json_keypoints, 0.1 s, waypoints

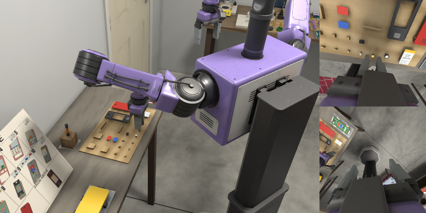R 400 -138 357, 0 0 -100, 0 -100 0, 94. L 391 209 48, 0 0 -100, 61 -79 0, 23. Base. Camera -523 771 962, 64 -47 -61, -57 -82 3
{"right": {"points": [400.1, -138.4, 477.2, 400.1, -81.3, 357.2, 400.1, -195.3, 357.2]}, "left": {"points": [391.0, 208.4, 167.5, 403.8, 191.7, 47.4, 377.5, 225.9, 47.6]}, "base": [0.0, 0.0, 0.000]}

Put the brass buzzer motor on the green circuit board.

{"right": {"points": [400.5, -138.4, 477.3, 400.5, -81.3, 357.3, 400.4, -195.3, 357.3]}, "left": {"points": [391.0, 208.4, 153.5, 402.9, 192.9, 33.4, 378.4, 224.8, 33.6]}}
